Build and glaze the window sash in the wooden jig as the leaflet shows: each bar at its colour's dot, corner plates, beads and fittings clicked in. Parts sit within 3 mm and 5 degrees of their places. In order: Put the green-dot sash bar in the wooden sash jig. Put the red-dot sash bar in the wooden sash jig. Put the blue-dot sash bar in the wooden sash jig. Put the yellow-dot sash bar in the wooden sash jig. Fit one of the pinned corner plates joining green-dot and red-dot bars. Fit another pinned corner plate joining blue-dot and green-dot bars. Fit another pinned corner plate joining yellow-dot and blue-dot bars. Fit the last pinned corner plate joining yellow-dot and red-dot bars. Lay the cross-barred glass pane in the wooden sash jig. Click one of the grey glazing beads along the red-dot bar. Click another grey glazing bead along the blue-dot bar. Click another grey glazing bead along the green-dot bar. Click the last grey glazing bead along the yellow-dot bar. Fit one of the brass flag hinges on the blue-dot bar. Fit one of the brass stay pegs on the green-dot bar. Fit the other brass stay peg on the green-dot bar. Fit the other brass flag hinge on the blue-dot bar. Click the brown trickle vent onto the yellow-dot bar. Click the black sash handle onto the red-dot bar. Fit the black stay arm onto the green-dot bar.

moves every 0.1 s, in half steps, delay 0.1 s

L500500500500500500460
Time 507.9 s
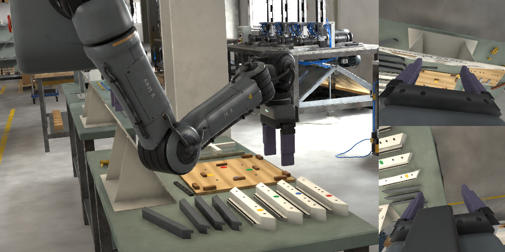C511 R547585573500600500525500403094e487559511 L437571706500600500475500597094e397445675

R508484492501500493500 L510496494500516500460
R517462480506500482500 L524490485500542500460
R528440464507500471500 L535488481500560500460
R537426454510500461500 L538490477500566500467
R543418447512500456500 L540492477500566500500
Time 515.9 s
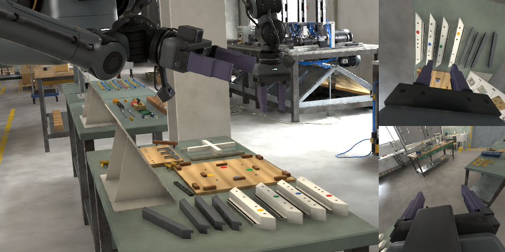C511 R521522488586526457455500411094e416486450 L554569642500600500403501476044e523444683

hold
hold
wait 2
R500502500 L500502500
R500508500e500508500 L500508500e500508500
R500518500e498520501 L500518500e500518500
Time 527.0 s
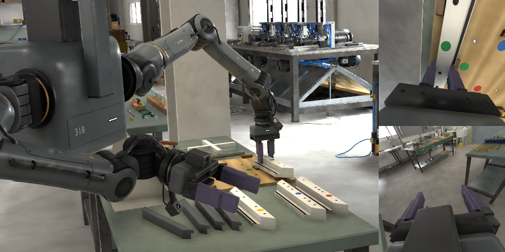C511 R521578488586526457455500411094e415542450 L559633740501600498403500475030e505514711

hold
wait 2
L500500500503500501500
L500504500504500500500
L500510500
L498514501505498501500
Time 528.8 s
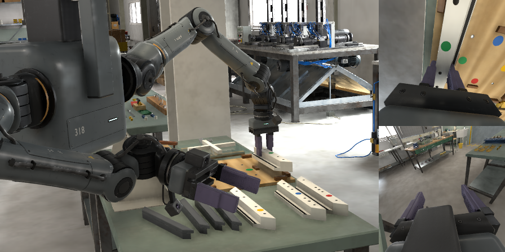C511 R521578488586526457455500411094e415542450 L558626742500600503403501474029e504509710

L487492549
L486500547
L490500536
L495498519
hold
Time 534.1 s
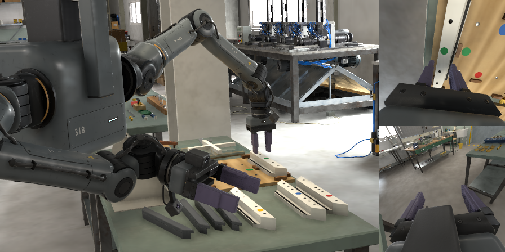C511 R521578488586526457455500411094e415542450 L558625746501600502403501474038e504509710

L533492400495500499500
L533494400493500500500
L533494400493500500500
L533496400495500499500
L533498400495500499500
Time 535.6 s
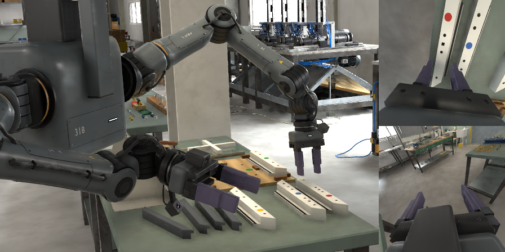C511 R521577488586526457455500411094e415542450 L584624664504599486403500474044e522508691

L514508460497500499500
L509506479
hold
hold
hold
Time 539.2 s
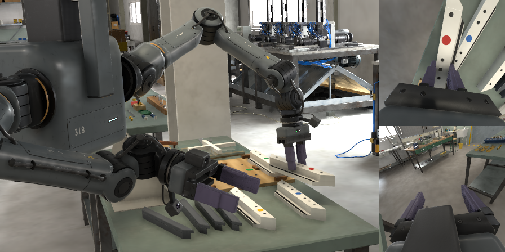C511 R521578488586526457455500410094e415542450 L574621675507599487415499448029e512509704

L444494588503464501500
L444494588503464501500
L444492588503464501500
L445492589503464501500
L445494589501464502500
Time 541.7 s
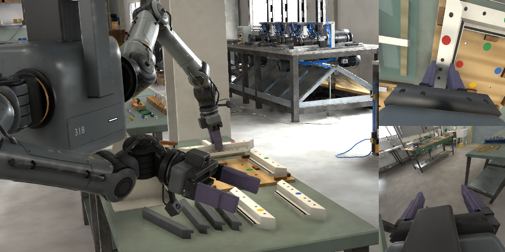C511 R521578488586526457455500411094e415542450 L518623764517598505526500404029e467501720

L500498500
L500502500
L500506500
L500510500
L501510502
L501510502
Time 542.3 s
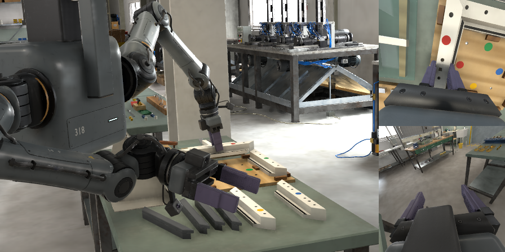C511 R521578488586526457455500411094e415542450 L518625764517598505526500403029e468502721

L500510500
L500510500
L500510500
L500508500
L500508500
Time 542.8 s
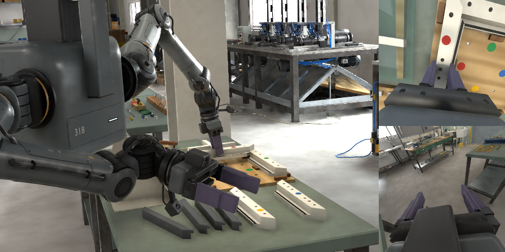C511 R521578488586526457455500411094e415542450 L518629764517598505526500404029e469504722

L500510500
L500510500
L501510502
L501510502
L500508500
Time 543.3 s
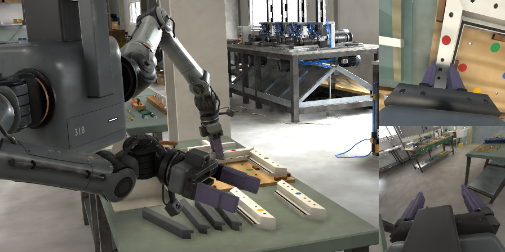C511 R521578488586526457455500411094e415542450 L518632764517598505526500403029e470506723

L500508500
L500510500
L500510500
L500498500
hold
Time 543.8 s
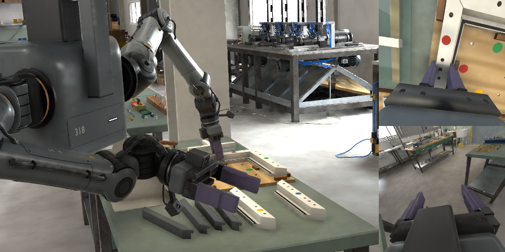C511 R521578488586526457455500411094e415542450 L518633764517598505526500403029e471507723

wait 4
L500498500500500500510
L500500500500500500509
hold
hold
hold
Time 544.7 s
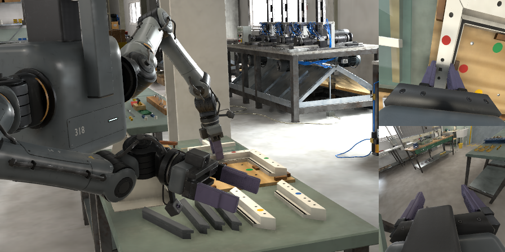C511 R521578488586526457455500411094e415542450 L518633764517598505526500403038e471507723

hold
hold
L500484500
L500460500500502500506
L510454478500510500500
L527464443501522502500
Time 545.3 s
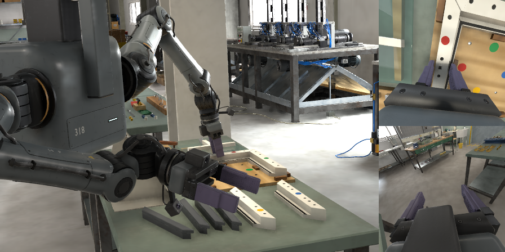C511 R521578488586526457455500411094e415542450 L518629764517598505526500403038e469504722

L539478415500532504500
L543488406500536504500
L543492406500538504500
L542496404500538504500
L543498403499538503500
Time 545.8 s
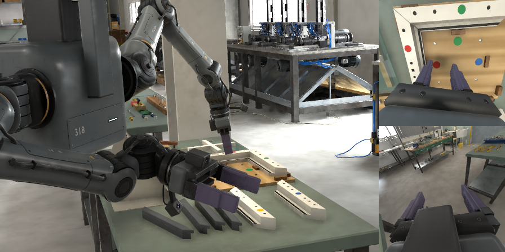C511 R521578488586526457455500411094e415542450 L528623742515599501497501400044e473496717

L545498402499538503500e523502496
L544498405499538503500
L543498403498538501500
L543500406498536501500
L542500404498536501500
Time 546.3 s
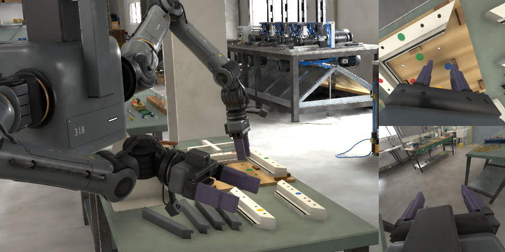C511 R521578488586526457455500411094e416542450 L541622713512599495458501409044e482497715

L543500403498538501500
L543502403498538501500
L544502405498538501500
L544502405499538498500
L543504403499536498500
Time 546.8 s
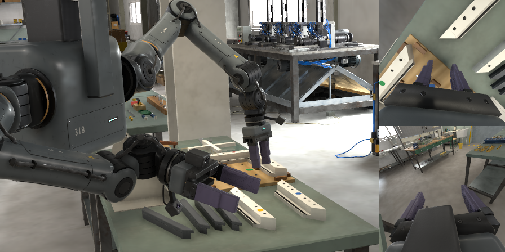C511 R521578488586526457455500411094e416542450 L551622689509599491431499427044e492503714

L543504403497536499500
L540504412497534499500
L533504430499528498500
L529504439499524498500
L531504438496524498500e551486457
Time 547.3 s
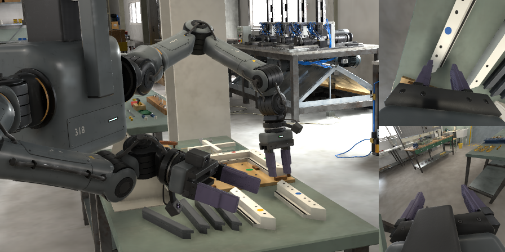C511 R521577488586526457455500411094e416542450 L563624664506599487411499455044e507520711

L533506430496526498500
L530508432496526498500
L523510448497520499500
L513506470497512499500
L505502488
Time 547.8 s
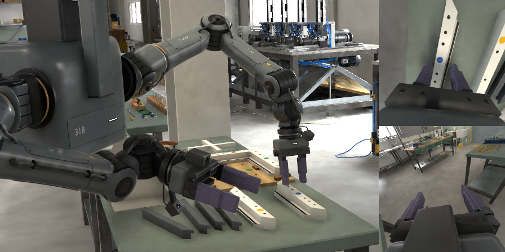C511 R521577488586526457455500411094e416542450 L570626648504599484403500475044e520514698

hold
L500500500
hold
L501508502
L502526503
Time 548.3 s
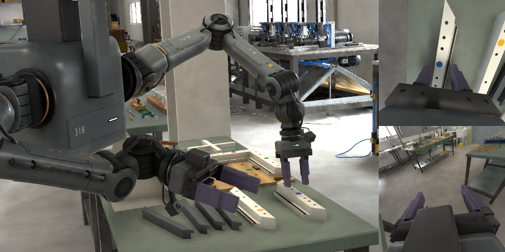C511 R521578488586526457455500411094e415542450 L570627647504598483403500476044e520514698

L504538502502498499500
L503538501
L500530500
L500520500
L500512500
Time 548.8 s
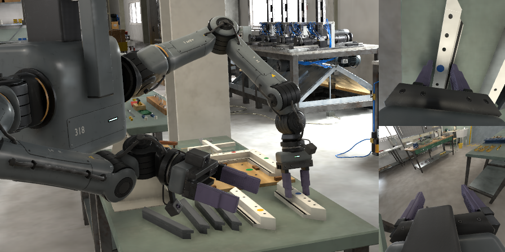C511 R521578488586526457455500411094e415542450 L571635647504599484403500475044e523517695

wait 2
L500500500500500500460
L500500500500500500460
L500500500500500500460
hold
L498500501500500500468
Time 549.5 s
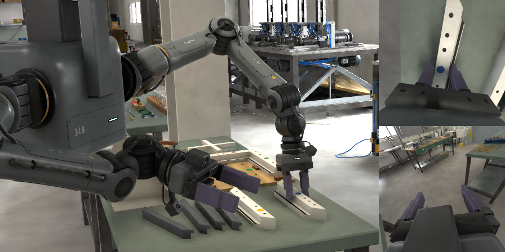C511 R521578488586526457455500411094e415542450 L571636647505599483403500475032e523517695

hold
L500498500
L500476500
L500450500
L503444501
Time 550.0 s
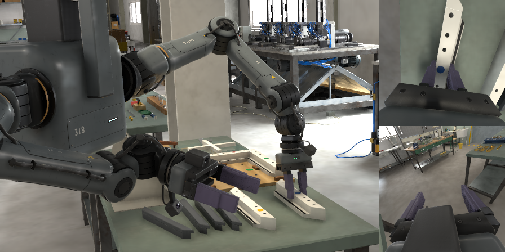C511 R521578488586526457455500411094e415542450 L570634647505599484403500475029e523517695

L503456501
L500474500
hold
hold
hold
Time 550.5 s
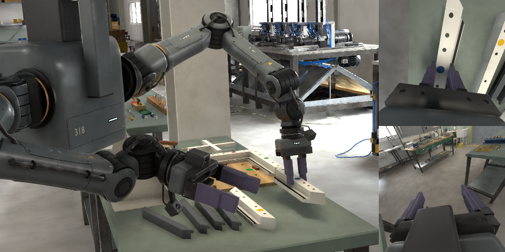C511 R521578488586526457455500411094e415542450 L570625647505599484403500475029e519513698

L502498499
hold
L502498499
hold
L502498499
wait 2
L493482508499478505500e488508516
L488466519499454510500
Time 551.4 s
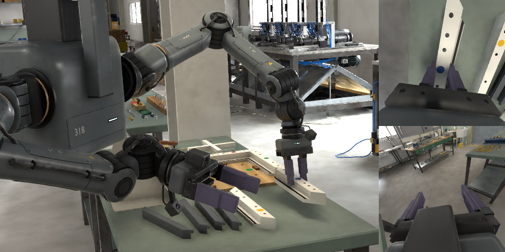C511 R521578488586526457455500411094e415542450 L571624647504599484404500473029e519513697

L483464523500442512500
L482472524501438513500
L483478523499436514500
L483480523499436514500
L483484526501438513500
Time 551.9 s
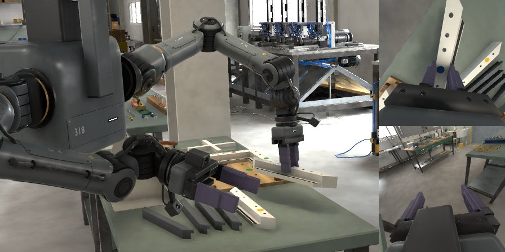C511 R521578488586526457455500410094e416542450 L566616653502599484435489425029e513516706

L482486524503438512500
L482488524503436512500e478534526
L483488523503436512500e481532523
L483490523503436512500e483510514
L483490523503436512500e481484511
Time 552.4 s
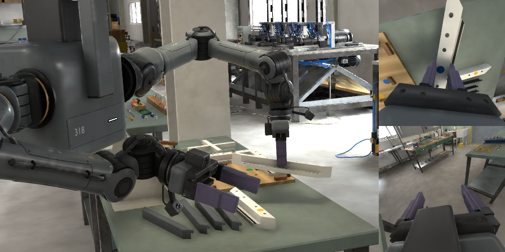C511 R521578488586526457455500411094e415542450 L561613661499599487498487401029e506523713

L483490526503436512500e481470507
L483490526504436511500e482476506
L483492523504438511500e485472502
L483494523503438510500e483476503
L483494526503436510500
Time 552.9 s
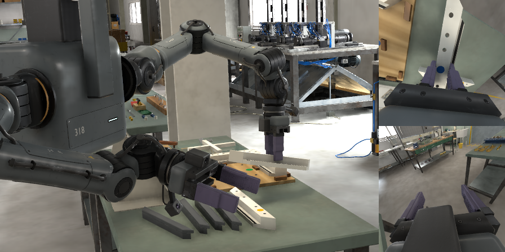C511 R521577488586526457455500411094e415542450 L556611668496599488556493418029e501517715

L483494526504436511500
L482496524506436510500
L483498523506436510500
L483498523506436510500
L483496526506436510500
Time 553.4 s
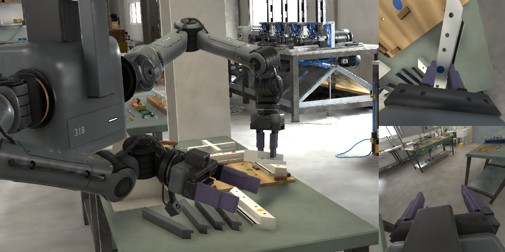C511 R521578488586526457455500410094e415542450 L552610674493599489592502460029e497516717

L483496526506436510500
L483498523508436509500
L483500523508438509500
L483502526507438508500
L483502526508436507500
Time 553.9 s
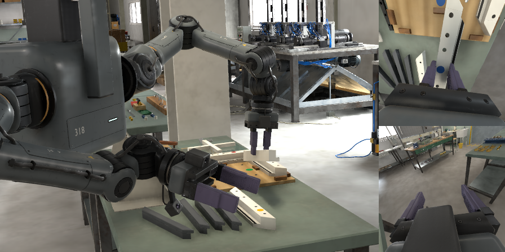C511 R521578488586526457455500410094e415542450 L547610681490599491597512521029e493514718

L482502524509436508500
L483502523508436509500
L484504525509436508500
L483506526509436508500
L482508524509436508500
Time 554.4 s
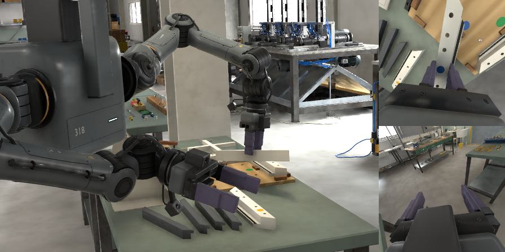C511 R521578488586526457455500410094e415542450 L542611687488599493566514574029e489512719

L483508523511436507500
L484510525511436507500
L483514526511436507500
L482518524511438507500
L483526523512438505500
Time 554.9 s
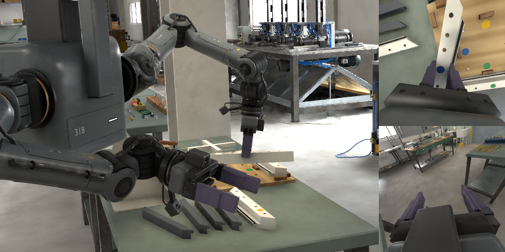C511 R521578488586526457455500410094e415542450 L537615694484599494509507599029e487512720

L485532522512442505500
L489530513507464505500
L496524505503486501500
L501512502
L500502500500500500500
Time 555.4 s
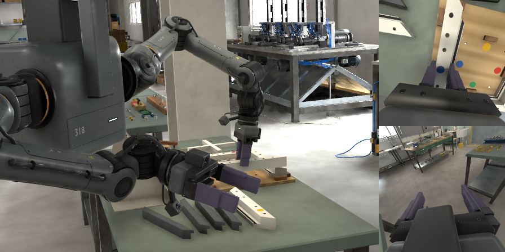C511 R521578488586526457455500411094e415542450 L535623698483599495474500597029e487514721

L500498500
hold
hold
hold
L501498502
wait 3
L498502501
L498506501
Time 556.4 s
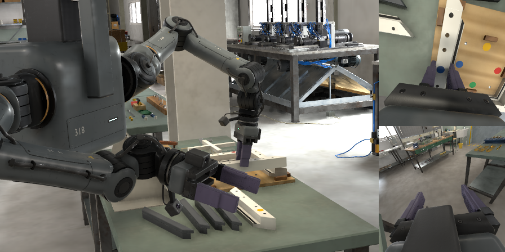C511 R521578488586526457455500411094e415542450 L535623698483598495474500597029e487514721

L500508500500498500500
L503510501
L501510502
L500510500
L500510500
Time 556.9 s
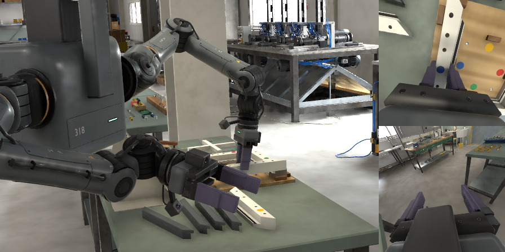C511 R521578488586526457455500411094e415542450 L535626698483598495474500596029e488516721

L500510500
L500510500
L500510500
L500510500
L501508502
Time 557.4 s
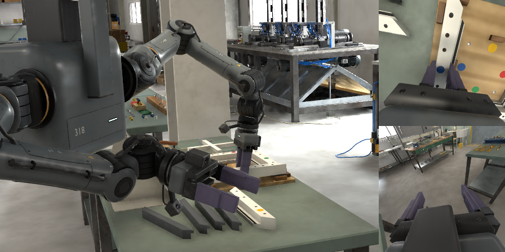C511 R521578488586526457455500411094e415542450 L534629698483598495474500596029e489517721

L501508502
L500510500
L500510500
L500510500
L500510500
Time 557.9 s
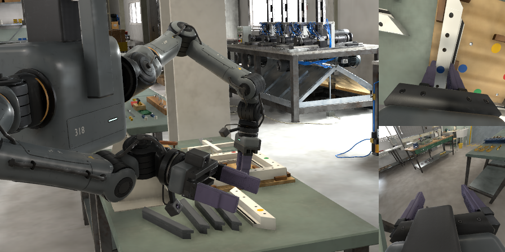C511 R521578488586526457455500411094e415542450 L535632698483598495474500596029e490519721

L500510500
L500510500
L500498500
hold
hold
hold
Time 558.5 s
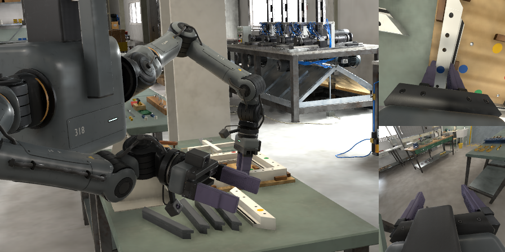C511 R521578488586526457455500411094e415542450 L535633698483598495474500596029e490519721

hold
hold
L500500500500500500510
L500500500501500502509
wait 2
L500490500
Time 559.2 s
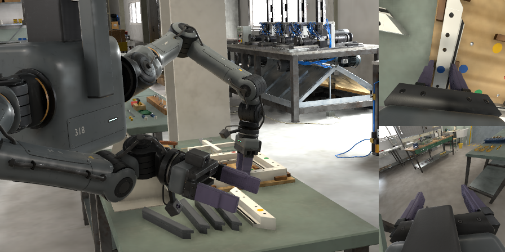C511 R521578488586526457455500411094e415542450 L535633698483598495474500596039e491520721

L500466500
L502450487496510498506
L501456453492532493500
L500472424488552491500
L499486410486562487500
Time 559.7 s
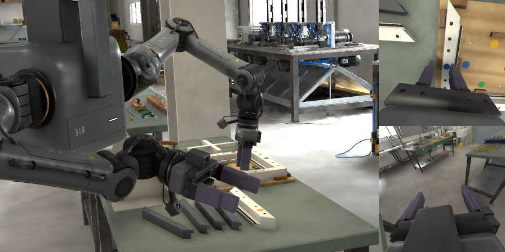C511 R521578488586526457455500411094e415542450 L535623689486599494496506600038e488515721

L500492408487564485500
L500496408489564485500
L500498408489562485500
L500500408491562484500
L500504408493564483500
